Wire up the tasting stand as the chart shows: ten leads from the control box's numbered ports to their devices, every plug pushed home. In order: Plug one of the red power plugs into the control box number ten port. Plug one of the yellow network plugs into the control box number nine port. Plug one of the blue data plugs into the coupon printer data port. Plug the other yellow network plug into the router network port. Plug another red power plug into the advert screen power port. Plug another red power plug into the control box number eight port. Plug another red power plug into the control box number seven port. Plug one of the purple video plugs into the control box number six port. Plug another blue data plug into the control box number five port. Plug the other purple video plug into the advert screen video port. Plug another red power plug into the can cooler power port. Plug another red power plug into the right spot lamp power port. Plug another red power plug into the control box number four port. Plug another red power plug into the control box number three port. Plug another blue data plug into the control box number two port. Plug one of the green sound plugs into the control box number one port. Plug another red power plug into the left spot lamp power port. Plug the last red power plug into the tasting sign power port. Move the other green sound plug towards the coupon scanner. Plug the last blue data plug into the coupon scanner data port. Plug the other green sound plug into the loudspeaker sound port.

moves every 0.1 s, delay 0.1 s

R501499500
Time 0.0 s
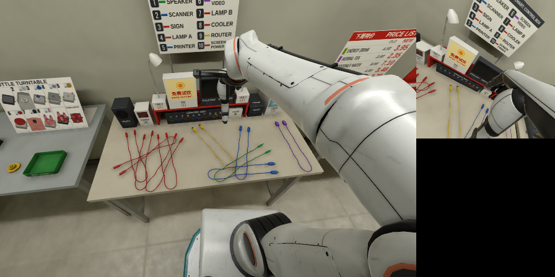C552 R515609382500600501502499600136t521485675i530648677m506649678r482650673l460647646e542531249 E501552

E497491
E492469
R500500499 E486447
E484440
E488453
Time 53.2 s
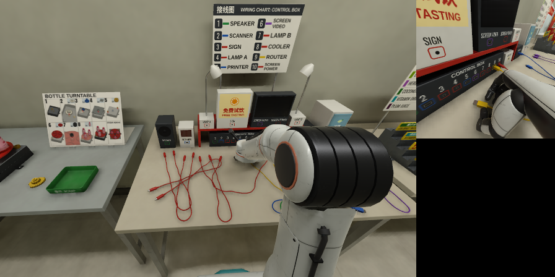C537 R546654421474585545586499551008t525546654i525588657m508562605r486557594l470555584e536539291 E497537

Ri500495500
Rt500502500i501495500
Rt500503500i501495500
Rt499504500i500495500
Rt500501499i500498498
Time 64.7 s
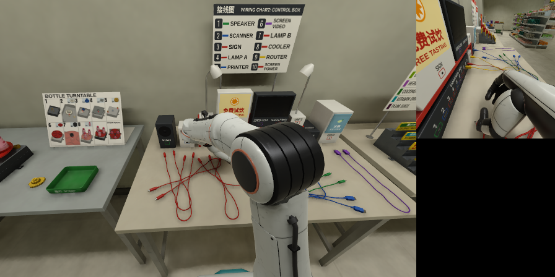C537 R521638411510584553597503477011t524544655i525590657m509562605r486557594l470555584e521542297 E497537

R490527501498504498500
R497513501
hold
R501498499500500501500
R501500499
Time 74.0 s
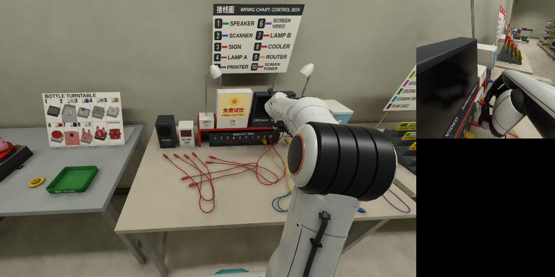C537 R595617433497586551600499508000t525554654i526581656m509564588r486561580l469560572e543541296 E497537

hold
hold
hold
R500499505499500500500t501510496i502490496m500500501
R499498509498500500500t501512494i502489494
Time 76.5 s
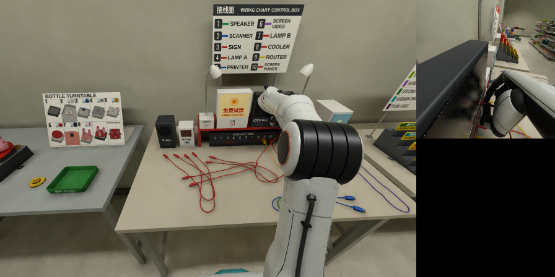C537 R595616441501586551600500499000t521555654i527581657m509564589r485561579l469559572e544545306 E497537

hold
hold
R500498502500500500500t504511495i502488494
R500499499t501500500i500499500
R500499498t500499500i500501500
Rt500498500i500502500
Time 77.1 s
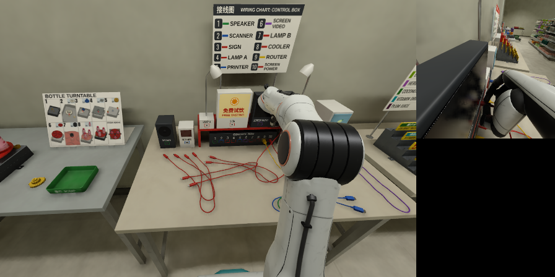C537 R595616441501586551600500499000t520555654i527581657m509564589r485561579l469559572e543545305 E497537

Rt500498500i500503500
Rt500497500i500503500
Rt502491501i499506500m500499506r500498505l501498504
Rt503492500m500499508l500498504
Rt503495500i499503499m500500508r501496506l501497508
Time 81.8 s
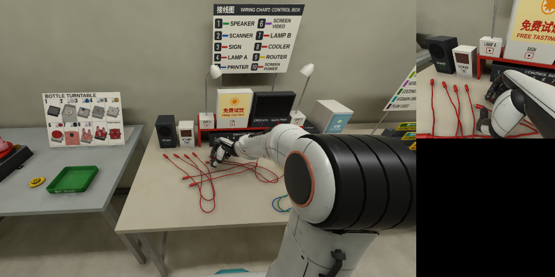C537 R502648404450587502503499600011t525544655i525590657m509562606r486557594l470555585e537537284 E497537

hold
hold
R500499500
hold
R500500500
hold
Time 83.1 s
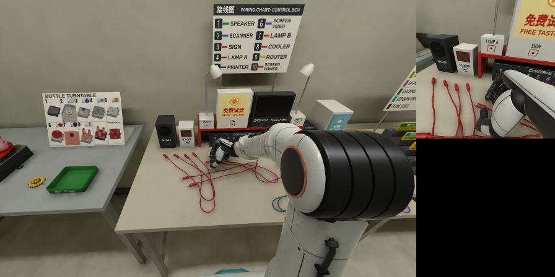C537 R502649405449586502502499600011t525544655i525590657m509562605r486557594l470555585e537537287 E497537

R499504498500504499500
R499503497500503500500
R500502497
R501502497
R501502496
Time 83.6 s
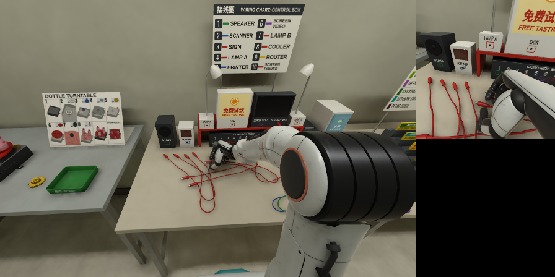C537 R502651404449586504508499600011t525544655i525590657m509562605r486557594l470555585e536537286 E497537

R500502495
R500501495
R500501495
R500501495
R500501494
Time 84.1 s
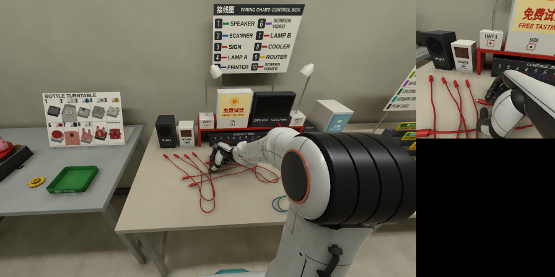C537 R502653402449586504508499600011t525544655i525590657m509562605r486557594l470555585e536537285 E497537

R500501494
R501501496
R501502498
R500503499
R500503499
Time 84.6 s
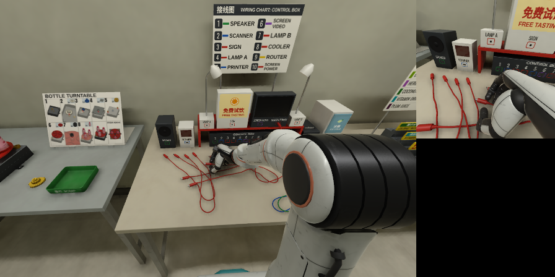C537 R502654400449586504508499600011t525544655i525590657m509562605r486557594l470555585e536537284 E497537

R500503499
R501503500
R500499499t499499500
R500499499i499500500
hold
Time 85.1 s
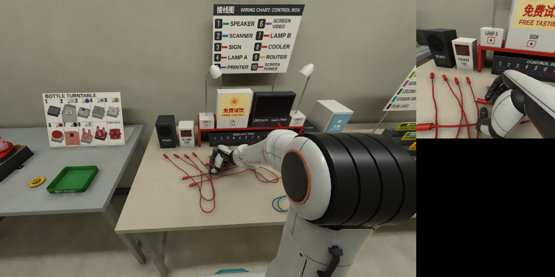C537 R502655400449586504508500600011t525544655i525590657m509562605r486557594l470555585e536537285 E497537

hold
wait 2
R499500500t500504500i500497500
R497500500t500505500i501495500
hold
Rt500503500i501495500
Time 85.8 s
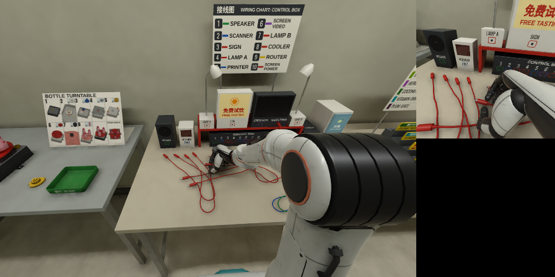C537 R501655400449586504508500600007t525546655i525588657m509562605r486557594l470555585e536537285 E497537

Ri500495500
Rt499502500i500495500
Rt499503500i500495500
Rt500503500i501495500
Rt500504500i500500499
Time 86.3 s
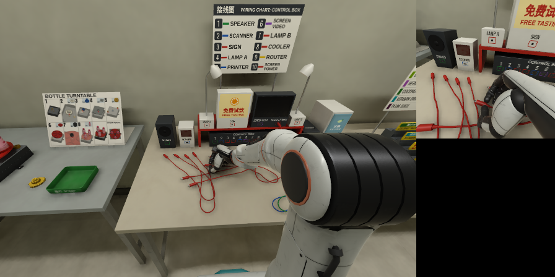C537 R501655400449586504508500600000t525550655i526580657m509562605r486557594l470555585e536537285 E497537

Rt500501499i500498498
Rt500503498i500495497m500500496r500500497l500501497
Rt500505497i501492497r500500496l501501496
Rt500506497m500500495r500500496
Rt500505498i501496498m500500495r500500496l501501496
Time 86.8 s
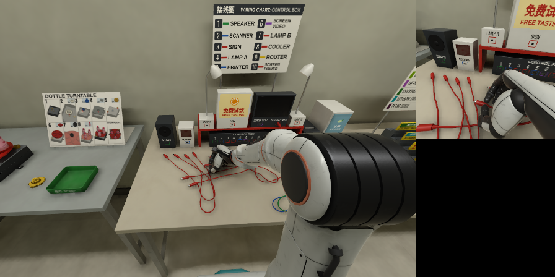C537 R501655400449586504508500600000t525551654i526578656m509562602r486557591l470556581e536537285 E497537

Rt500503499i500498499r500500496
Rm500500496r500501496l500501497
Rm500500496r500501496l500501497
Rm500500496l500501497
R501500499m500501497r500501497
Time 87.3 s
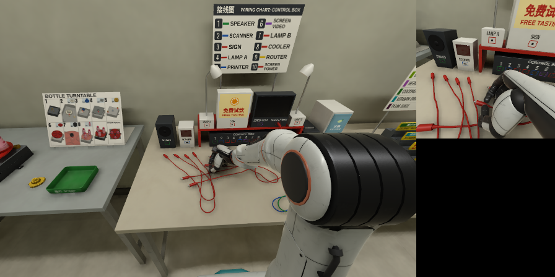C537 R501655400449586504508500600000t525551654i526579656m509562595r486558585l470558576e536537285 E497537

hold
Rr499502499
Rt500504498i501496498m500501499r499502498l500500499
R501492499502500500500t500505498i501495498m500501498l500501498
R502479499504502500500i501494498m500501497r500501498
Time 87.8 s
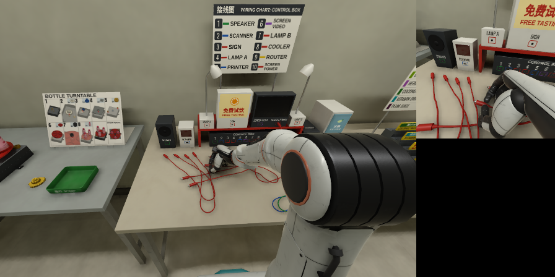C537 R501655400450586504508499600000t525551654i526579656m509564592r486560582l469558574e536537285 E497537

R511468500506507499500t501503499i501496499r500501498
R525466503506515497500m500499500r500501499
R536471505505522497500i501496498
R543479508504524498500t501505498m500500499
R546487509503524498500i501495497m500501499
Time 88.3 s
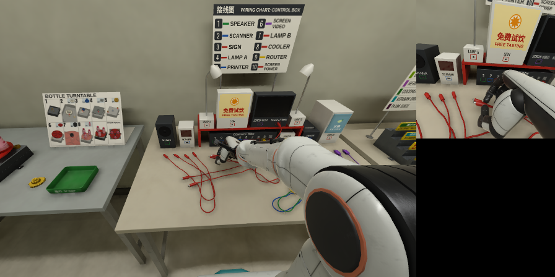C537 R513639403456586525532489594000t525551654i527579657m509563590r486561580l469559573e536535270 E497537

R548491510502525498500t501506497i501494496
R547494510502526498500t501507497i501493496r500501499
R548496511502526497500
R548500512501526497500l500500499
R548505512500526497500
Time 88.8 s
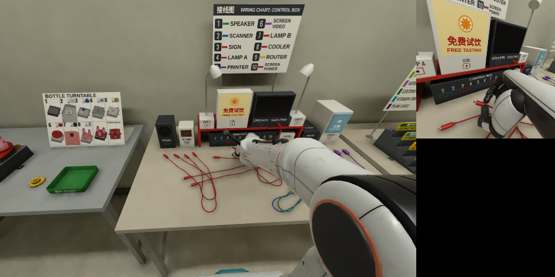C537 R540635410475585546571484569000t525551654i527578656m509564589r486561580l469559573e536534267 E497537

R547509513500526497500
R547511513500526497500
R545514517501526496500
R541515523502526495500
R531515529502522496500
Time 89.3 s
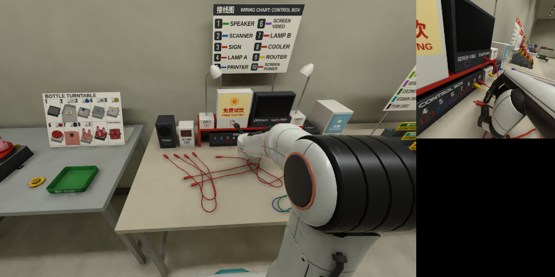C537 R566640418501585552594481529000t525551654i527578656m509564589r486561579l468559572e536536283 E497537

R516514532503516497500
R505509525502509497500
R501504512
hold
hold
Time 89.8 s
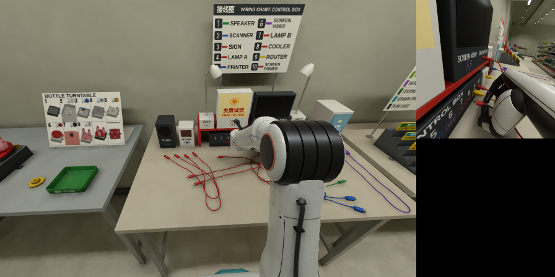C537 R573645430515584553597477510000t525551654i527578656m509564589r486561579l468559572e535544304 E497537

R500500500501500500500t500505498i500495498m500500499
R500500500t500503499i500497499m500499500l501500501
Rm500499502r500499501
Ri501496498r500499502l501499502
Rm500500502
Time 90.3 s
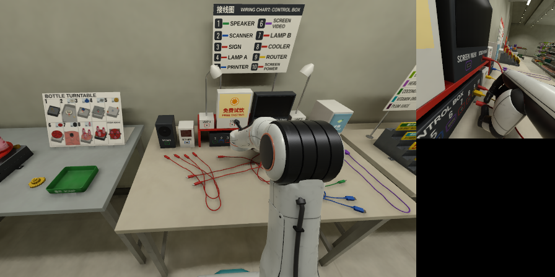C537 R573645430515583554597477509000t525551654i526579657m509563590r486561580l469559572e535544304 E497537

hold
hold
R500499504502502500500
R500500509503504500500t500504499m500500502r500499501l501500501
R500500509r500499502l501500502
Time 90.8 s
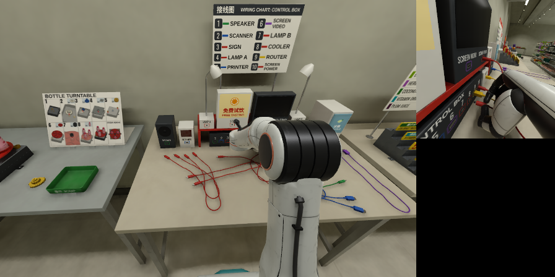C537 R573645432516582555597476507000t525551654i526578657m509563591r486560581l469558574e535544305 E497537

R500499505m500499503r500499503l501499502
R500498503500501500500l501499502
R500499503t501505498i501495498m500500501r499500500l500500501
R500499504i501494497m500501499r499501498l500501499
R500499504t501506497m500501498l500501498
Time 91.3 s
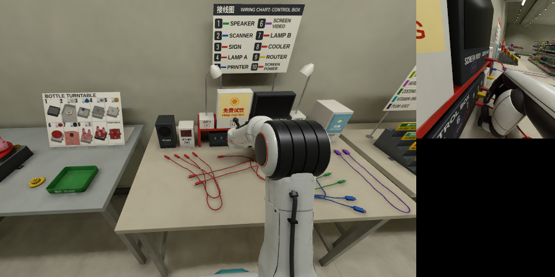C537 R573645435518582555597476504000t524551655i526578657m509562594r486559584l469558576e534546308 E497537

R500498503t501507497i501493496m500501497r500501497
Ri501492496
Rt501508497m500500499r500500499
Rt502509496
R500499501i502491495m500499501r500500501
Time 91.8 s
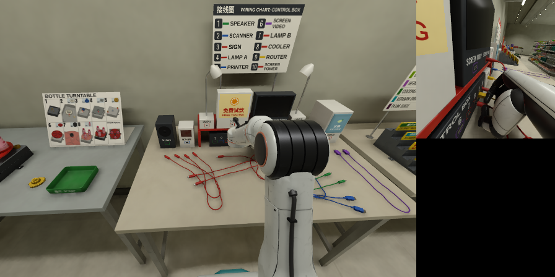C537 R573645436517582555597476504000t524552655i526578657m509564591r486560581l469558574e534547309 E497537

R500498503501501500500t502510496i502490495m500499503r500499502l501499502
R499498506501503500500r500499503
R498497509501503500500t502511495i502489494m500500503
R498497511501502500500i502488494
R499498511t504512495
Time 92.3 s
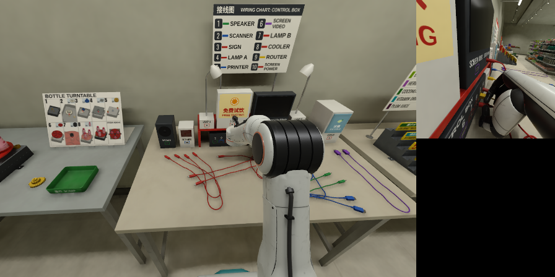C537 R573644438520581555597476500000t522552654i526579657m509562595r486559584l469557576e534548311 E497537

R499499511i502487493
R499499508500500500500
Rt505513494i503486492
hold
Rt504515493i503485491m500500499r500500499
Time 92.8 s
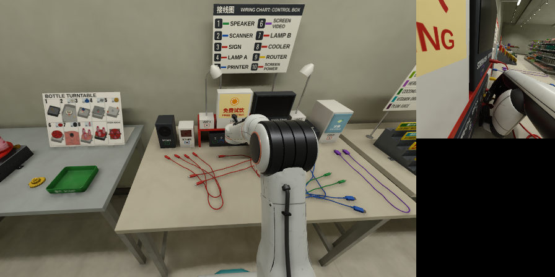C537 R573644440520581555597477499000t522552654i526578657m509562595r486559585l469557576e533549313 E497537

hold
R500499501t503510495i502491494m500500502r500500501l501500501
R500499500t503501498i500501497r500499503l501498504
Rt502494500i499509499m500497507r500496506l501497505
Rt502493501i499510500m500497506r500497506l500499507
Rt501493502m499498505l500501504
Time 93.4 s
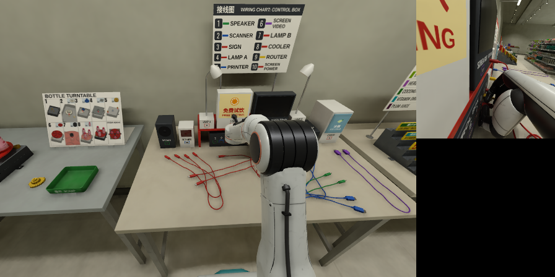C537 R572644440520581555597477499000t524551653i526581655m510562598r486557588l470555580e533549313 E497537

R501500498t500497501i499502501m499501503r500500502l500500502
R501500495r500501502l500500501
R501501491m500502502
R502502490500499499500t500501500r500501502
R502503491m500501502l501500500
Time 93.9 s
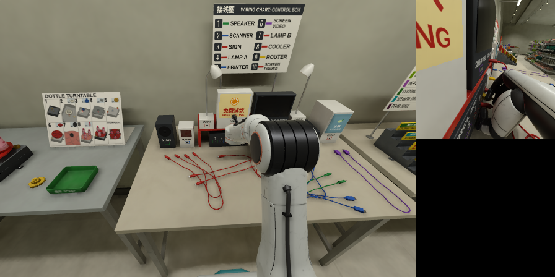C537 R573644439520581555597476499008t524545655i525588656m509560604r486556593l469555584e534549312 E497537

R502504490m500501501
R502504490500499500500
R503503491
R502501491
R501500494
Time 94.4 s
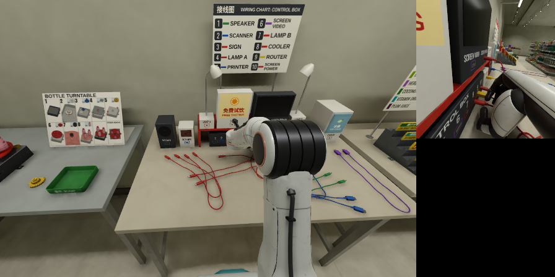C537 R574646434520581555597475501008t525545655i525588657m509562605r486557594l470555585e534547309 E497537

R500500497500500499500
hold
R500499499500500500500
Rt500503500i501497500
Rt500505500i501494500
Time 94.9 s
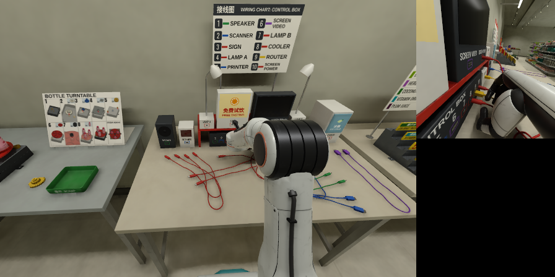C537 R574646433520581555597474502008t525545655i525588657m509562605r486557594l470555585e534547309 E497537

hold
Rt500503500i501494500
Rt500503500i501494500
Ri500494500
Rt500503500i500494500
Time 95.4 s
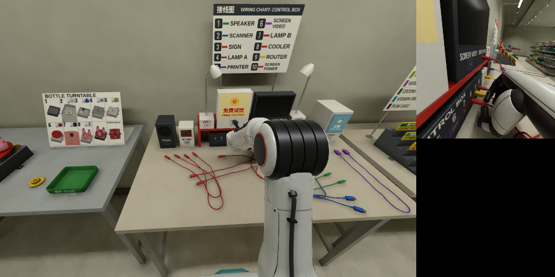C537 R574646433520581555597474502000t525551655i526580657m509562605r486557594l470555585e534547309 E497537

Rt500504499i500494499
Rt500505500i501494499
Rt500501499i500498499
Rt501506497i502493496m500500498r500501498l500500498
Rt502513493i503487492m500499495r500500496l501500496
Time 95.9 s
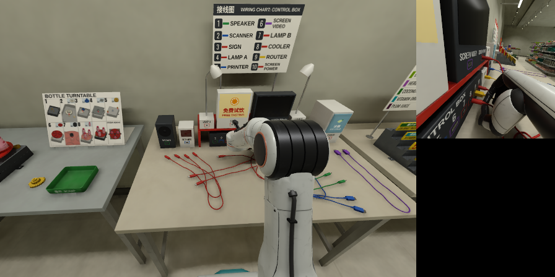C537 R574646433520581555597474502000t524554655i526575658m509562605r486557594l470555585e534547309 E497537

Rt502517491i503483489r500500496
Rm500500495r500500496l501501496
Rt501518491i500482489m500500495r500500496l501501496
R500499500i502482489r500500496
R500498501m500500496r499501496l500501497
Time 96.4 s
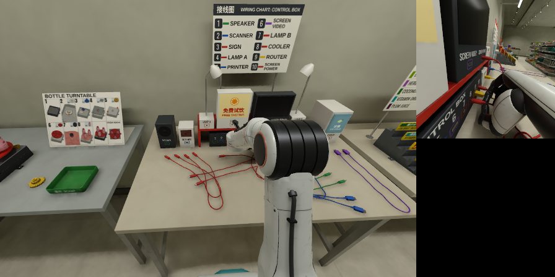C537 R574646433520581555597475501000t525555654i528574656m509561598r486557588l470556579e534547309 E497537

R500498502m500500496r499501496l500501497
R499497503m500500496r500501496l500501497
R499497504m500501496r500501497l500501497
R499498506r500501497
R499499507m500502498r499502498l500501498
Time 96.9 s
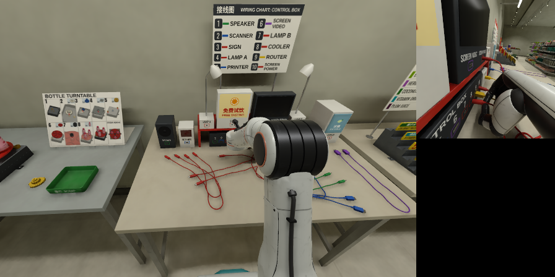C537 R574645433521581555597475501000t525555654i527574656m509562592r486558582l470558574e534547309 E497537

R499499509l500501499
R499499510499499500500m500501499r499502499
R499499512r500502499
R498498512
hold
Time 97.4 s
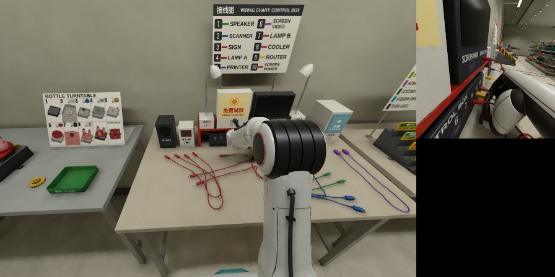C537 R574646435520581555597475501000t524557651i527573655m509564589r486560580l469559572e534547311 E497537

R497499511t504514495
Ri503485492
hold
R497500509499499500500i503485492
R499499504t504506497i502492496m500500503r500499502l501499502
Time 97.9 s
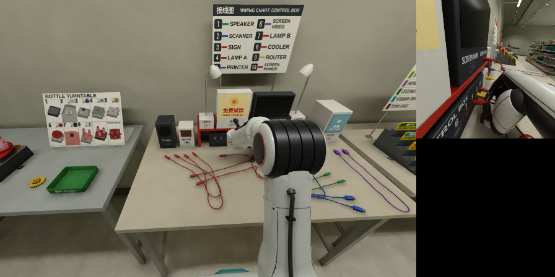C537 R574645435520580556597475501000t522559652i527572654m509564589r486561579l469559572e534547311 E497537

R501499499499500500500t503496501i500505500m500498510r500497508l501497508
Rt502490503i498512502m500497512r500495509l500498508
R500499501t502490503i498513502m499499513r500498510l500498505
Rt501490503i498509502m499501511l500500502
Rt500496501r500501505l501500502
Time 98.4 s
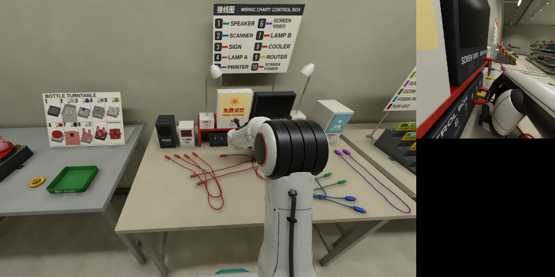C537 R575645434520581556597476501000t524551654i526583656m509561601r486556589l469556580e534547309 E497537

Rt500499500i499500500m500501504l501500502
Rm500501502l501500502
Rm500501500l500500502
Rt500501500m500500498
Rm500500497l500499502
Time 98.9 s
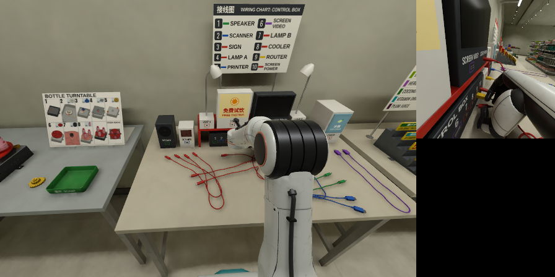C537 R575645434520581555597476501005t524547655i525586657m509562609r486557594l470556583e534547309 E497537

hold
R500499498
hold
hold
R500498498t500499500i500501500
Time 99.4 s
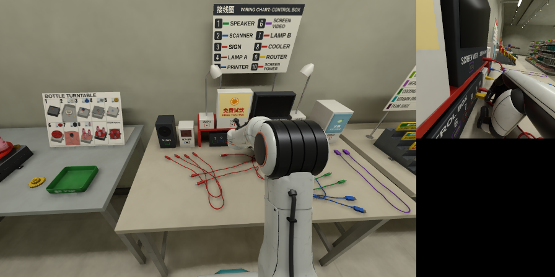C537 R575645434520581555597476501004t525548655i525585657m509562606r486557594l469555585e534547309 E497537

R499493494501500500500t500495500i500504500
R499487489
R502486483499499506500i499503500
R505487480498498513500
R507488478498497517500
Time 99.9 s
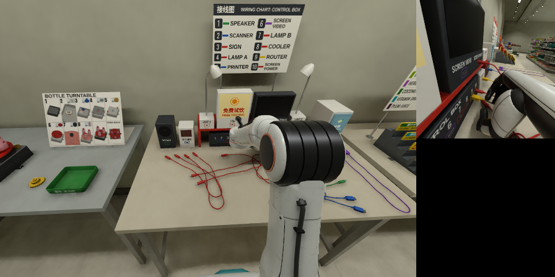C537 R575641429515582555598481502011t524544655i525589657m509562606r486557594l469555585e535544303 E497537

R503487479498496516500
R487489481498497510500
R470492482498500504500
R459494483498508500500
R455494483499514499500
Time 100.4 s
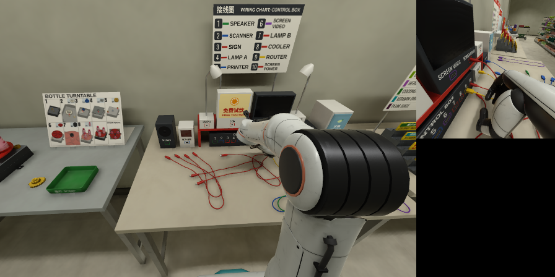C537 R567636418498585553600500504011t524543655i525589657m509562606r486557594l469555585e537538288 E497537

R454494483499514499500
R459495484499511500500
R475497491
hold
R500500500499500501500
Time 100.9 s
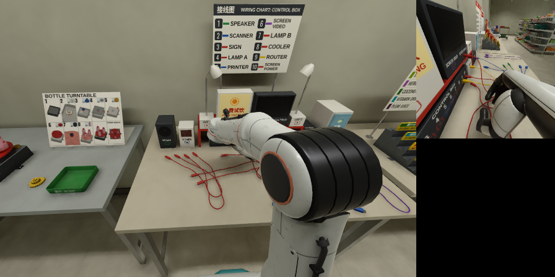C537 R549633411509584553599499485011t524543655i525589657m509562606r486557594l469555585e531538288 E497537

hold
R500499499500500500500
hold
hold
R512505504499503500500t500503500i500498500
R523511508499507500500t500505499i500497499m500500499r500500499l501500499
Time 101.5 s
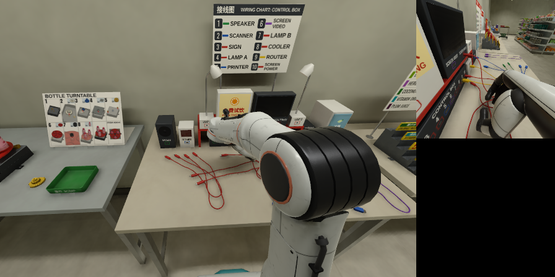C537 R549634411509585552599499485011t524543655i525589657m509562606r486557594l469555585e531538289 E497537

R526514510500514500500t500502500i500498500m500499500l501500500
R524513510501520500500t500503499i500498499m500500499l501500499
R523515510501522500500t501505498i501495498m500500496r500500496l500501497
R521518508501521500500t501508497i502493497m500500495l501500496
R518521506501518500500t500497501i500501501m500500502r500500501l500500501
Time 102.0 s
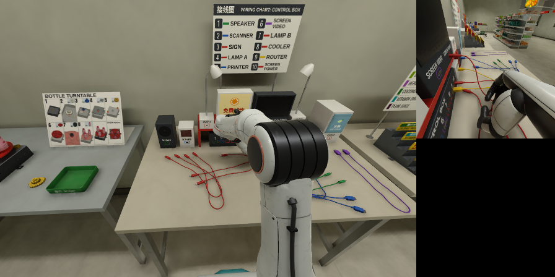C537 R563642417524585547589500454002t525550653i526585655m509562602r486557591l470556582e530544304 E497537

R513520504500514499500m500500503
R508513501t499494502m500500503
R503504500500502500500m500500502l500500501
hold
hold
